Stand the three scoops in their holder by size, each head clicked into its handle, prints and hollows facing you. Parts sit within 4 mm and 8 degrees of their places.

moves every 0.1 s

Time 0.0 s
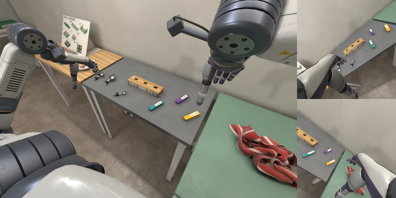C545 R538558321500600500557500582096t515488623i521606624m504606625r487607622l472604602e597519261 L431580362500600500444500417096t515512623i521394624m504394625r487393622l472396602e379585294 E534545

hold
B500503503
B500511511
B500521522
B501532533
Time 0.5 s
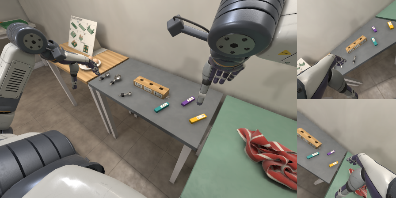C545 R538558321500600500557500582096t515488623i521606624m504606625r487607622l472604602e598519259 L430579363500600500444500417096t515512623i521394624m504394625r487393622l472396602e381585295 E534545

B502542543
B503550550
B506557557
B509560561
B512563563
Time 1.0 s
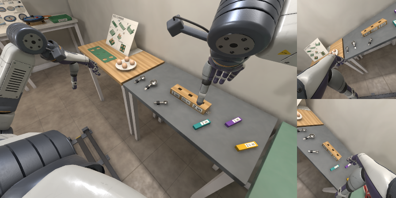C545 R538558321500600500557500582096t515488623i521606624m504606625r487607622l472604602e597519261 L431580362500600500444500417096t515512623i521394624m504394625r487393622l472396602e379585294 E534545

B516564565
B519562564
B520557561
B521551556
B521544550
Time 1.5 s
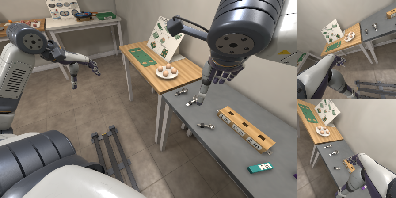C545 R538558320500600500557500582096t515488623i521606624m504606625r487607622l472604602e598519260 L431580362501600500444500417096t515512623i521394624m504394625r487393622l472396602e380585293 E534545

B518536542
B515527533
B511518522
B505509511
hold
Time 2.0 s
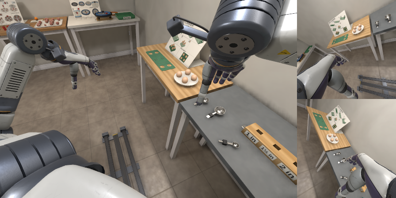C545 R538558320500600500557500582096t515488623i521606624m504606625r487607622l472604602e598518260 L431580362501600500444500417096t515512623i521394624m504394625r487393622l472396602e380585293 E534545

hold
hold
hold
hold
hold
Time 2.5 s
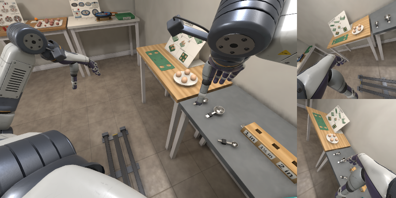C545 R538558320500600500557500582096t515488623i521606624m504606625r487607622l472604602e597519260 L431580362500600500444500417096t515512623i521394624m504394625r487393622l472396602e380585293 E534545

hold
hold
E492500
E470500
E440500
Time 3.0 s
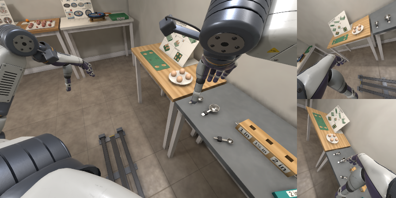C545 R532558323500600500551500586096t515488623i521606624m504606625r487607622l472604602e595519267 L422580358500600500449500414096t515512623i521394624m504394625r487393622l472396602e375585285 E530545

E407500
E380500
E360500
E351500
E354500
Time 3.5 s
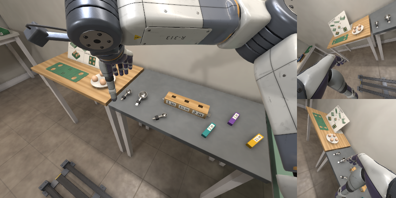C545 R464558325500600500484500599096t515488623i521606624m504606625r487607622l472604602e548519322 L357580281500600500516500401096t515512623i521394624m504394625r487393622l472396602e367585196 E491545

E368500
E393500
E425500
hold
hold
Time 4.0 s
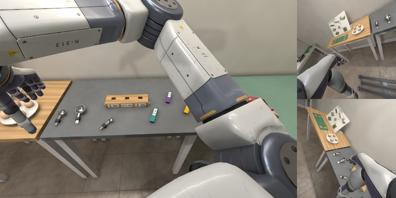C545 R424558299500600500441500581096t515488623i521606624m504606625r487607622l472604602e500519335 L349580211500600500559500420096t515512623i521394624m504394625r487393622l472396602e397585141 E463545

hold
hold
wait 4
Ri498500500m500487500r500495501
Ri496500500m500461491r500472499l501485506
Ri495500500m501444468r501440477l505454502
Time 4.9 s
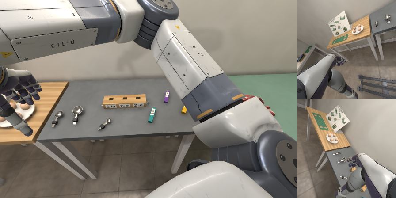C545 R423558298500600500440500580089t515488623i518605624m504578621r487587622l473595607e498519335 L349580210500600500560500420096t515512623i521394624m504394625r487393622l472396602e398585139 E463545

Rm502454454r502442452l507437477
Ri498500500m502477460r505467448l506453454
Rr503493469l504482458
Rr500499492
Rm500500498r500500498l501500496
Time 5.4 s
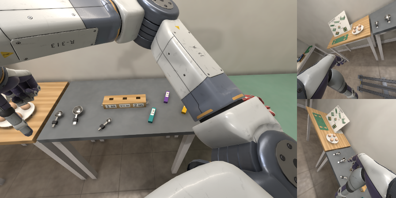C545 R423558298500600500440500580072t515488623i515605624m506543575r491540569l478539562e498519335 L349580210500600500560500420096t515512623i521394624m504394625r487393622l472396602e398585140 E463545

R502502503500502500500t500509501i500491501r499500497l501500497
R509506509500506500500t500512501i500489501e510493502
R516511516499510499500t500514501i500486501l500501498e517486502
R522514522499514499500t500512500i500487500e523482503
R525517526499517498500t500513500i500487500e522491506
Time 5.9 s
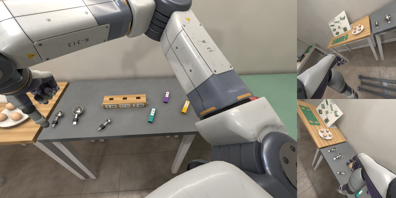C545 R430563306501600499454501589045t515505624i516587625m506544574r490540566l479539560e505514336 L349580210500600500560500420096t515512623i521394624m504394625r487393622l472396602e398585140 E463545

R528518529499519498500t500503500i500498500e522496507
R528519530499519498500t500512500i500489500m500500499r500500499l500500499e523494506
R529519530499520498500t500504500i500496500m500500501r501500500l501500500e522496506
R529519530499520498500m500500501r500500501l500500501e520503508
R529519530499519498500t499500500r500500501l500500501e521499505
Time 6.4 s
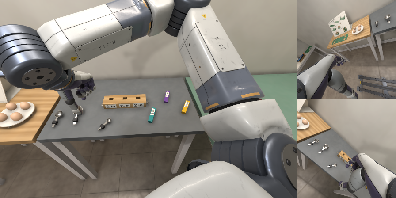C545 R443571319503600496484504599032t515514624i516578625m506543575r490540566l479539560e516513340 L349580210500600500560500420096t515512623i521394624m504394625r487393622l472396602e398585140 E463545

R528519531499519498500t500501500e521497504
R529518530499520498500t500501500m500500499e520502506
R529518530499520498500e519509508
R529519530499519498500e519511508
R528519530499519498500e519501503
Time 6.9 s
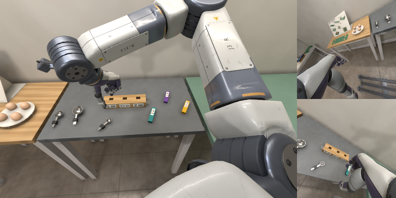C545 R459581335504600493519506598032t515515624i515579625m506544574r490540566l479539560e527515344 L349580210500600500560500420096t515512623i521394624m504394625r487393622l472396602e398585140 E463545

R528519530499519498500e518499502
R529518530499520498500e518505504
R529519530499520498500
R529519531499519498500
R529519531499519498500
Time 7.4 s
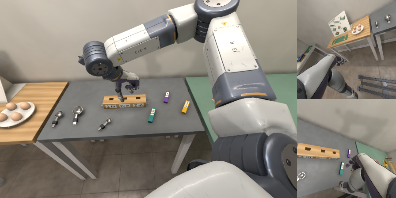C545 R474591351504599489552508585032t515515624i515579625m506543574r490540566l479539560e537519346 L349580210500600500560500420096t515512623i521394624m504394625r487393622l472396602e398585139 E463545

R529519530500519498500
R529519529500519498500
R529519529499519498500
R529519530499520498500e513510502
R529520530499520498500
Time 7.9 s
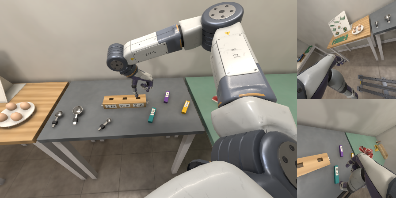C545 R490602368503599486581507559032t515515624i515579625m506544574r490540566l479539560e546526348 L349580210500600500560500420096t515512623i521394624m504394625r487393622l472396602e398585139 E463545

R529519530499519498500
R529519530499519498500e511520504
R529519530499519498500e510518503
R529520529500519498500
R529520529500519498500
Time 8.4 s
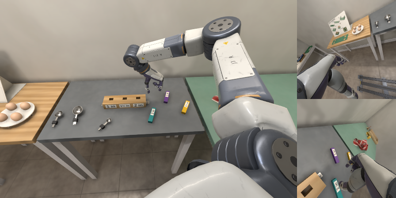C545 R506613383500599483596504528032t515515624i515579625m506543574r490540566l479539560e550535350 L349580210500600500560500420096t515512623i521394624m504394625r487393622l472396602e398585139 E463545

R528519529499519498500
R529519530499520499500
R528520529500519499500
R527520528500518498500
R525519526499517498500
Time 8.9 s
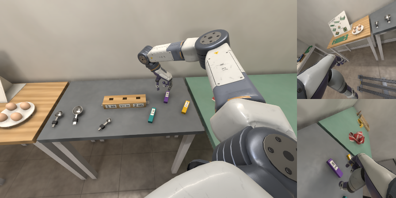C545 R520623398497598481600502493032t515515624i515579625m506543574r490540566l479539560e548544351 L349580210500600500560500420096t515512623i521394624m504394625r487393622l472396602e398585139 E463545

R521517522500515499500
R517515518500512499500
R513513513500510499500
R509510509500507499500
hold
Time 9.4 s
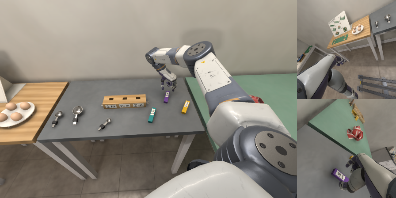C545 R528630405495598481597500475032t515515624i515579625m506543574r490540566l479539560e541553352 L349580210500600500560500420096t515512623i521394624m504394625r487393622l472396602e398585139 E463545

R501501501
R500500500
hold
R500501500t500503500i499497500
R500508500t500505500i499495500
R500516500i500495500
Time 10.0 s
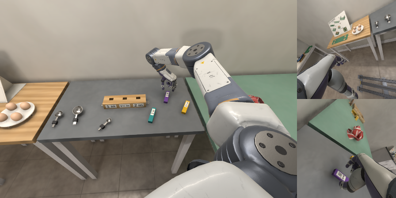C545 R528631406495598482597500475028t515517624i515577625m506543574r490540566l479539560e541554352 L349580210500600500560500420096t515512623i521394624m504394625r487393622l472396602e398585139 E463545

R499519500t500504500i500495500
R499518500t500504500i500495500
R500515500t500504500i500495500
R500511500t500504500i500495500
R500506500t500504500i500495500
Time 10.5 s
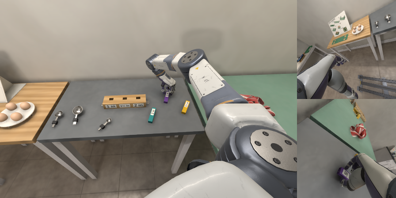C545 R528639405495598482597500475019t515523625i515570625m506543574r490540566l479539560e537559352 L349580210500600500560500420096t515512623i521394624m504394625r487393622l472396602e398585139 E463545

Rt500505500i500495500
Rt500505500i500495500
Rt500505500i500495500
Rt500505500i501495500
Rt500504499i500496499r500500499l500500499
Rt500510497i501490497m500500498r500500497l500500498
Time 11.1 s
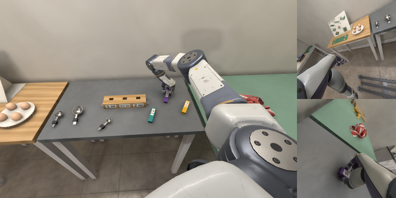C545 R528640405495598482597500475011t515528625i515564626m506543574r490540566l479539560e537560352 L349580210500600500560500420096t515512623i521394624m504394625r487393622l472396602e398585139 E463545

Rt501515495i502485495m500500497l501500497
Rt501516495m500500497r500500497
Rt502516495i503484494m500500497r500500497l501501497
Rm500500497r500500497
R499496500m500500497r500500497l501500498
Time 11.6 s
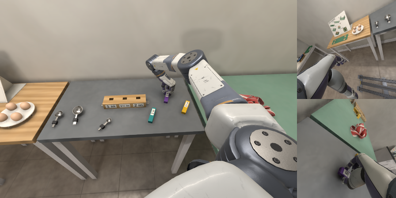C545 R528640405495598482597500475009t515529624i516563625m506544570r490540562l479540556e537560352 L349580210500600500560500420096t515512623i521394624m504394625r487393622l472396602e398585139 E463545

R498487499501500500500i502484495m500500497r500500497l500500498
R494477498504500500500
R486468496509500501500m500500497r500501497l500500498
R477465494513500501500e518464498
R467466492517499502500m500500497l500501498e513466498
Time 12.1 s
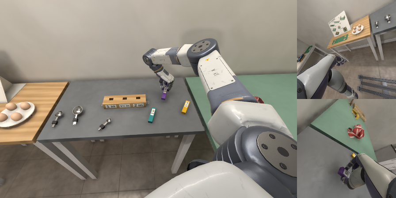C545 R522628404494600493597504475009t516530624i515563625m507544565r490541558l479540553e544548352 L349580210500600500560500420096t515512623i521394624m504394625r487393622l472396602e398585139 E463545

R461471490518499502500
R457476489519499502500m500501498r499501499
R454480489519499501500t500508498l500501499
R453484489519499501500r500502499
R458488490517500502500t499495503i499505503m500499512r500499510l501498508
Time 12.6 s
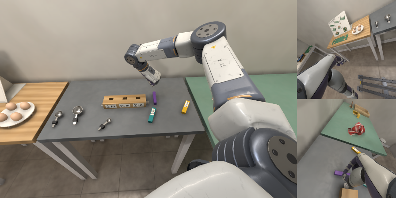C545 R502616401492597524597513480000t516540621i517552622m507545563r490541556l478541551e542538351 L349580210500600500560500420096t515512623i521394624m504394625r487393622l472396602e398585140 E463545

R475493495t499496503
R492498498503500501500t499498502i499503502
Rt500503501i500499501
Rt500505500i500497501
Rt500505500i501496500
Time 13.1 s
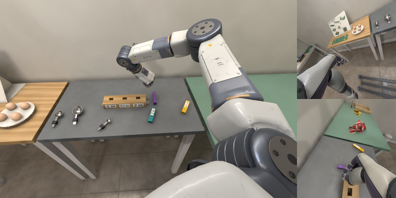C545 R493614399490593536597517482000t515538624i516556625m507543574r490540566l479539559e539536351 L349580210500600500560500420096t515512623i521394624m504394625r487393622l472396602e398585139 E463545

R500500500t500502499
R502502499498499499500t500498500i500500499
R506506499496497498500t500488501i499511501
R512511498492494497500t500479501i499519501
R516515497489492496500t500477500i499524500
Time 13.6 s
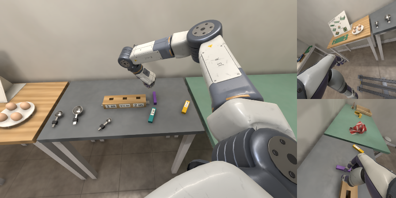C545 R496616398491595529598514485008t515530625i516563626m507544575r490540566l479539559e540538351 L349580210500600500560500420096t515512623i521394624m504394625r487393622l472396602e398585140 E463545

R518516497488491495500
R518517497487491494500
R516517497488491495500
R513517498489492496500
R510515499491494496500
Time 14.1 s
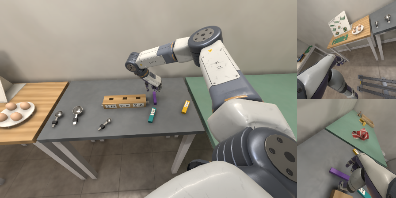C545 R504624396496600509600504498032t515515625i515580626m507544575r490540566l479539559e542542352 L349580210500600500560500420096t515512623i521394624m504394625r487393622l472396602e398585139 E463545

R506513499493495497500
R502509499496496498500
hold
hold
hold
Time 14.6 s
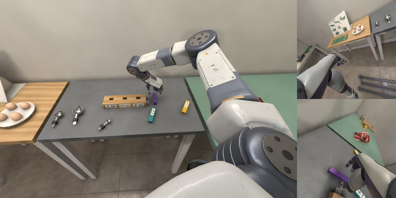C545 R506629395500600500600500504032t515514625i515580626m507544575r490540566l479539559e541544352 L349580210500600500560500420096t515512623i521394624m504394625r487393622l472396602e398585139 E463545

R500508501t500506500i500495500
R500517501
R500521501t500506500i500495500
R500518500t500505500i500495500
R500513500t500504500i500495500e499513501
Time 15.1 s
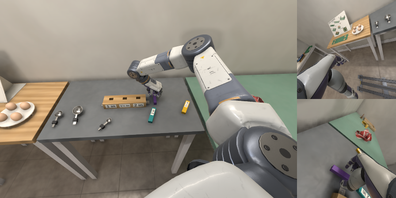C545 R506636396500600500600500504023t515521625i515574626m507544575r490540566l479539559e539548352 L349580210500600500560500420096t515512623i521394624m504394625r487393622l472396602e398585139 E463545

R500510500t500504500i500495500e500511501
Rt500505500i500494500e500506501
R500502500500500500500t500505500i500494500
Rt500505500i500494500
Rt500505500i500494500
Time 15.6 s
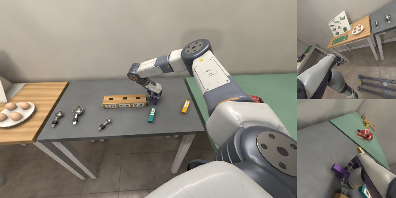C545 R506639396500600500600500504012t515527625i515566626m507544575r490540566l479539559e539551352 L349580210500600500560500420096t515512623i521394624m504394625r487393622l472396602e398585139 E463545

Rt499505500i500494500
Rt499505500i500494500
Rt500502499i500497499
Rt501510497i502490497m500500498r500500499l500500499
R500500500t502518494i503482493m500500497r500500497l500500498
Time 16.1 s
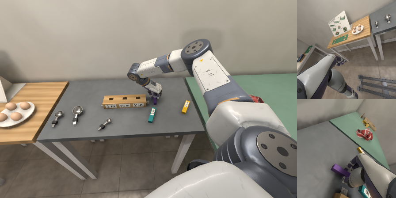C545 R506639396500600500600500504006t515531625i515561626m507544575r490540566l479539559e539551352 L349580210500600500560500420096t515512623i521394624m504394625r487393622l472396602e398585140 E463545

Rt503524491i504478490m500500497l501500497
Rm500500497r500500497
R501496500500499499500t502524491i504478491m500500497r500500497l501501497
R501489500502496496500m500500497r500500497
R502485499503493494500m500500497r500500497l500500498
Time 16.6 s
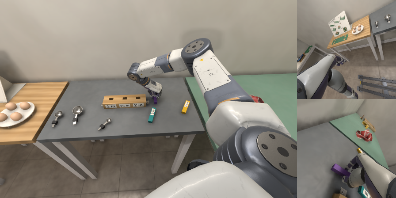C545 R507637396502600501600498507004t515533624i516560625m507544569r490540561l479540555e539550352 L349580210500600500560500420096t515512623i521394624m504394625r487393622l472396602e398585139 E463545

R503485499504491492500t503523492m500500497r500500497l500500498
R506489499504489491500
R507491499505488489500m500500497r500501497l500501498
R508493498505487488500
R509494498506487489500i504477490m500500497
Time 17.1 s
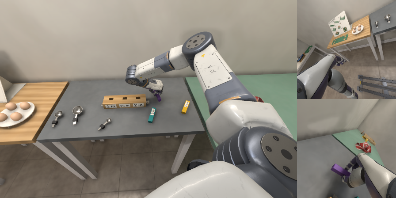C545 R510631396516598510596482523004t515533624i516560626m507544566r490541558l479540552e539545352 L349580210500600500560500420096t515512623i521394624m504394625r487393622l472396602e398585139 E463545

R511496498506487489500
R511498498506487488500m500501498r500501499l500501499e506504500
R511500498505487488500e507506500
R511503498505487489500e505504500
R511504498506487488500t504523491r499502499e503503500
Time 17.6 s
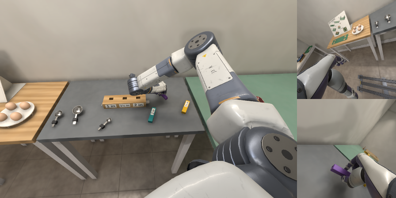C545 R516629395532591525582460542004t515533624i517560626m507545563r490542556l478541551e541546352 L349579210500600500560500420096t515512623i521394624m504394625r487393622l472396602e398584140 E463545

R511505497506487488500e505508500
R510507497505488489500e506510500
R509508498505488490500
R507508499505490491500
R506509499504491492500
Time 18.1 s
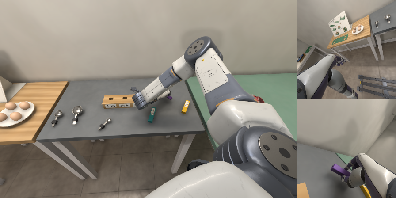C545 R521632395541581542561441553004t516533624i517560626m507545563r490543556l478542551e542550352 L349579210500600500560500420096t515512623i521394624m504394625r487393622l472396602e397584140 E463545

R505510499503493494500
R504513498502494495500
R503512499502496497500
R501506500501498499500
hold
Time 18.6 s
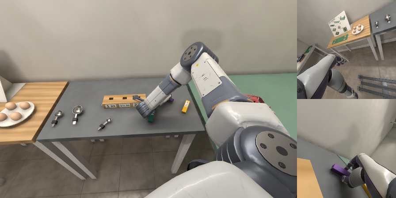C545 R523637394544575550550434556004t516533624i517560626m507545563r490543556l478542551e540553352 L349579210500600500560500420096t515512623i521394624m504394625r487393622l472396602e397584140 E463545

hold
Rt503517494i502482493
R499500499t501506498i500494498
R498500498t500499500i500501500
R497499497t500497500i500503500
R496499495t500495500i500505500
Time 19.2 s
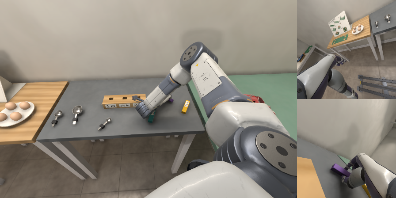C545 R523637394543575550550434556008t516531624i517562626m507545563r490543556l478542551e539553352 L349579210500600500560500420096t515512623i521394624m504394625r487393622l472396602e397584140 E463545

R495499494t499495500i499505500m500499505r500498504l500499504
R494498493t499496500m500499506r500499503l500499503
R494495494t499496500i499501500m500500506r500498507l501498506
R494488494m499500506r500499504l500500503
R496480495t500501500m499500502r500500504l500500503
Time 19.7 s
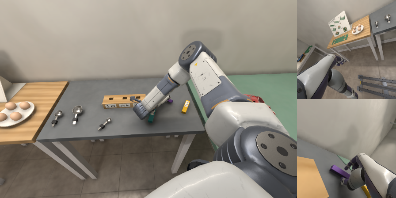C545 R520634390543575550550434557015t515526624i516567626m507544570r490541562l478540556e538552352 L349579210500600500560500420096t515512623i521394624m504394625r487393622l472396602e397584139 E463545

R500474499m500500502r500500502l500500502
R502473503m500500502r500500502
R502482503m500499503
R501493501m500500502r500500501l501500501
Rm500500502r500499501
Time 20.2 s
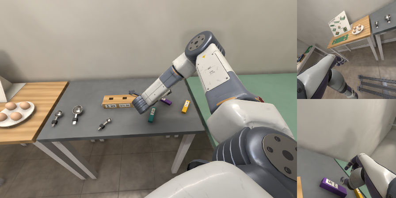C545 R520624391543575550550434557013t515527624i516567626m506543573r490541565l478540558e542545352 L349579210500600500560500420096t515512623i521394624m504394625r487393622l472396602e397584140 E463545

Rm500500501
Rr500499501l500499501
R500500501498500501500t500488500i499511499
R498501502494501502500t500487500i499513499
R497501504490501503500i499511500
R496500506486501505500
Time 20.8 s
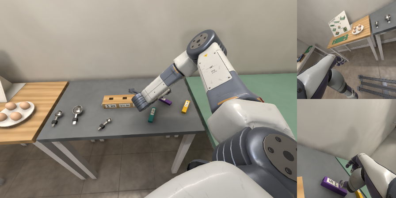C545 R519625391542580543552440561030t515516624i515578625m506543574r490540566l478539560e544544352 L349579210500600500560500420096t515512623i521394624m504394625r487393622l472396602e397584140 E463545

R495499507484501506500i500501500e519494498
R495499507483501507500e521501498
R496501507482501507500e523503497
R496502507482500507500e520506497
R495502507482500507500e514506498
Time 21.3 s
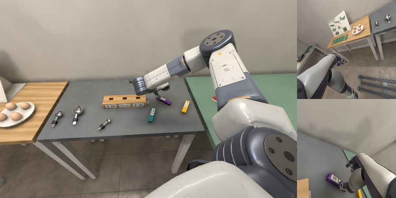C545 R517626394532593515558468574032t515514624i515579625m506543574r490540566l478539560e554544351 L349580210500600500560500420096t515512623i521394624m504394625r487393622l472396602e398585139 E463545

R496503506483501507500
R498505505484501506500
R499506504487501505500
R500505503489500504500
R500504502491500504500
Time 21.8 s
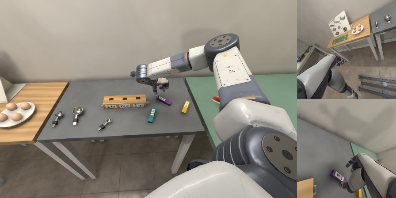C545 R515630395523597490561494579032t515514624i515579625m506543574r490540566l478539560e556546350 L349580210500600500560500420096t515512623i521394624m504394625r487393622l472396602e398585139 E463545

R500502501494500503500
hold
hold
hold
R501509500t500506500i500495500
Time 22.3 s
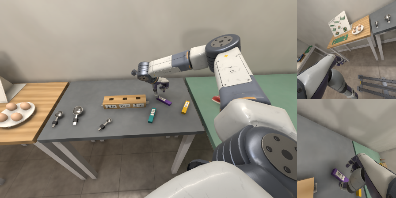C545 R515630395520597484562500579032t515514624i515579625m506543574r490540566l478539560e557546350 L349580210500600500560500420096t515512623i521394624m504394625r487393622l472396602e398585139 E463545

R501518500
R500521499i500495500
R499517500t500504500i500495500
R500513500499500500500t500503500
R500510500t500503500i500496500
